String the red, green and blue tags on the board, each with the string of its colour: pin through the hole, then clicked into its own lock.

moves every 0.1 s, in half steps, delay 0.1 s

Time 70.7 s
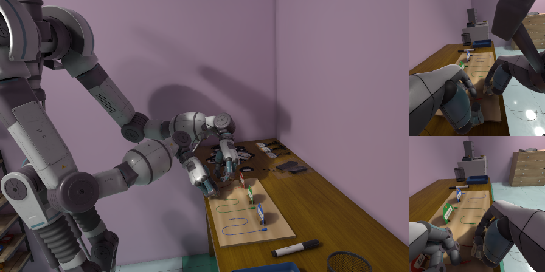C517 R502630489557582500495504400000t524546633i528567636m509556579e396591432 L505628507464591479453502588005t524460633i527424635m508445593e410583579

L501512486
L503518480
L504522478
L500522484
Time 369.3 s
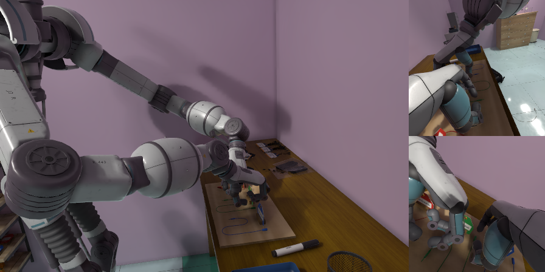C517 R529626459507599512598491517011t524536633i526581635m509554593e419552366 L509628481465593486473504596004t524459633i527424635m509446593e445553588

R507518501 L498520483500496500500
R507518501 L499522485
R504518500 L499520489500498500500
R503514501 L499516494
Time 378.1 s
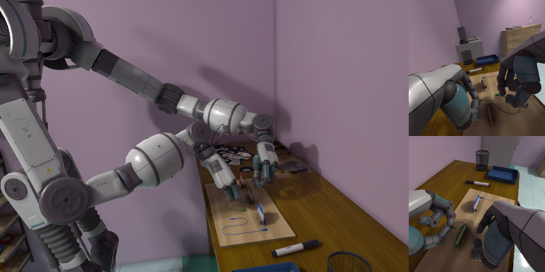C517 R519621471539586534516530406004t524540633i526577635m509554592e401586409 L537621472468591473472518594000t525452633i528435636m509444579e457550565

R518500513507520501500 L498506505
R509500504 Lm500500501
R503500501500504500500
hold
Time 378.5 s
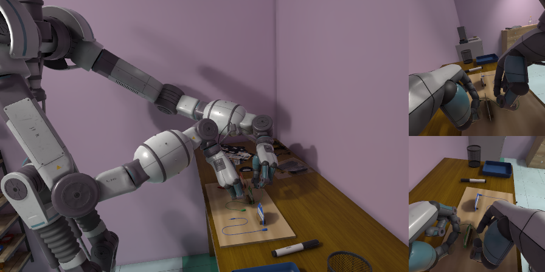C517 R523621473542585533504534406004t524540633i526577635m509554592e404587418 L537622473468591473472518594000t525452633i528435636m509445580e456550565

hold
R507498501 L499500498e504494503
R512498501 L498500496
R513498500 L498500496
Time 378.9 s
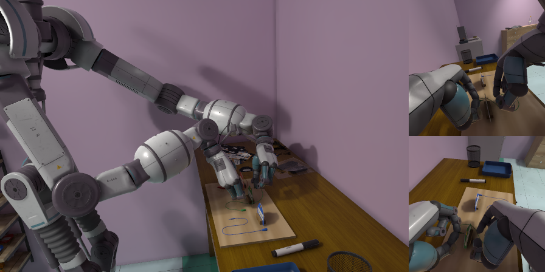C517 R524621473542585532504534406004t524540633i526577635m509554592e404586418 L536622473468591474472518594000t525452633i528435636m509445580e456550565

R512500501
R509498500
hold
L500500500
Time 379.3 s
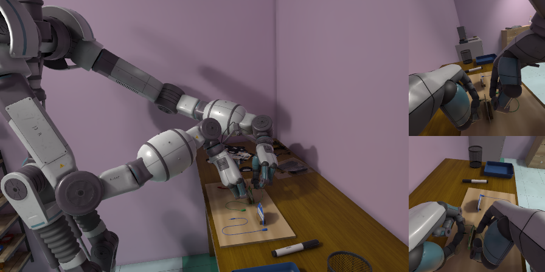C517 R526621473542585532504534406004t524540633i526577635m509554592e406586419 L536622472468591473472518594000t525452633i528435636m509445580e456550565

hold
L499500498
R502500499 L497500499
R504500500
R509500500 L493500499
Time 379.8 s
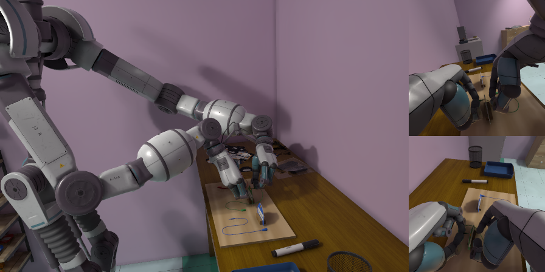C517 R526621473542585532504534406004t524540633i526577635m509554592e406586419 L536622472468591473472518594000t525452633i528435636m509445580e456550565

R511498499e512494496 L490500498
R509498500 L490502498
R504500500 L490500498
R503500501 L490498498
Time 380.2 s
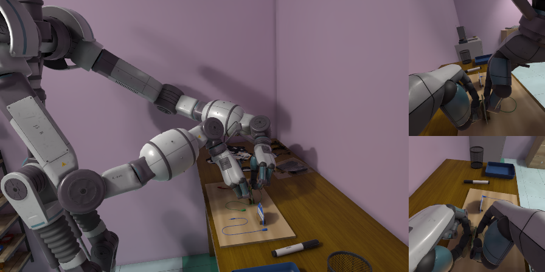C517 R528621473542585532504534406004t524540633i526577635m509554592e408585419 L534622472468591474472518594000t525452633i528435636m509445580e455551567

L490498498
R500500500 L493500499
L494502501
hold
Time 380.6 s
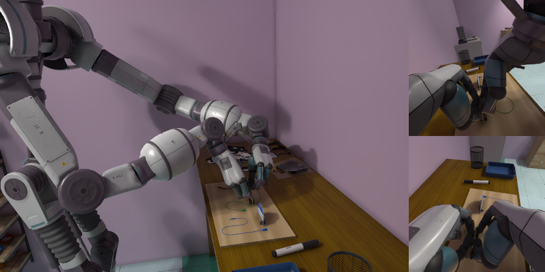C517 R528621473542585532504534406004t524540633i526577635m509554592e408585419 L532622472468591474472518594000t525452633i528435636m509445580e454551569

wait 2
Rt500504500i500497500
R499498498t500505500i500495500
hold
Rt500503500i500495500
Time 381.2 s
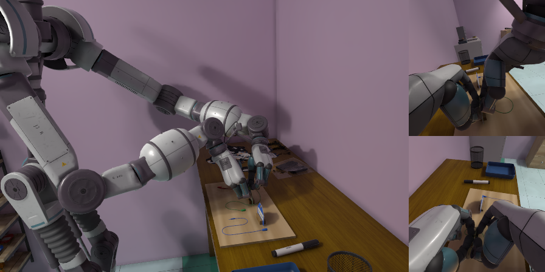C517 R528621473542585532504534406002t524542633i526575635m509554592e408585419 L532622472468591473472518594000t524452633i528435636m509445580e454551569

Rt500503500i500495500
Ri501495500
Rt500503500i500495500
Rt500504500
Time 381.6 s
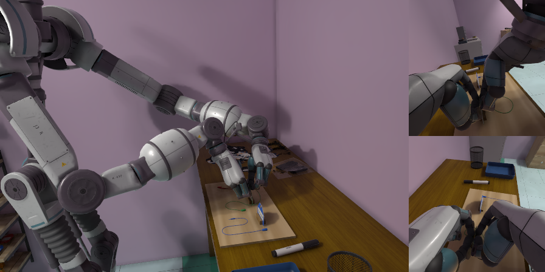C517 R528620473542585532504534406000t524547633i527569636m509554592e408585419 L532622472468591473472518594000t524452633i528435636m509445580e454551569

Rt500504500i500501500
Rt500500499i500498499
Rt501503497i501494497m500500498
Rt501507496i502489495m500499496
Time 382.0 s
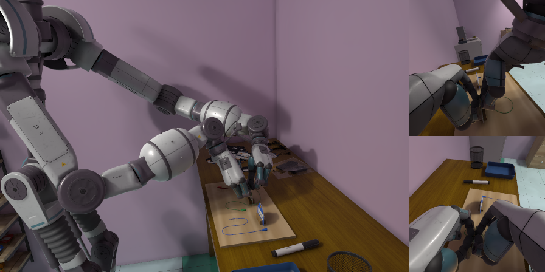C517 R528620473542585532504534406000t524550633i527568636m509554592e408585419 L532622472468591473472518594000t524452633i528435636m509445580e454551569

Rt501509495i502489494
Rt501508496i502491495m500500496 Lt500496498i501504497
Rt502509496i502491495m500500496 Lt501495498i501505497m500500499
Rm500500496
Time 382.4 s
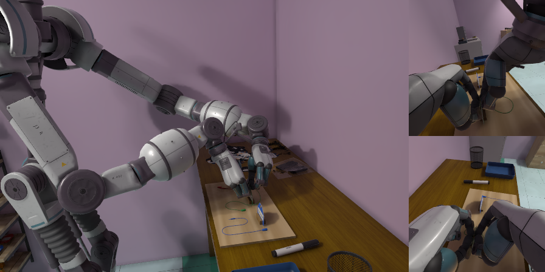C517 R528620473542585532504534406000t524549633i528565635m509553588e408585419 L532622472468591473472518594000t524452633i528435636m509445580e454551569

Rt502509496m500500496 Lt500496498i500504497
Rm500500496 Lt500497498i500504498
Lt500498499i500503499m500500501
Rm500500497 Lm500500503
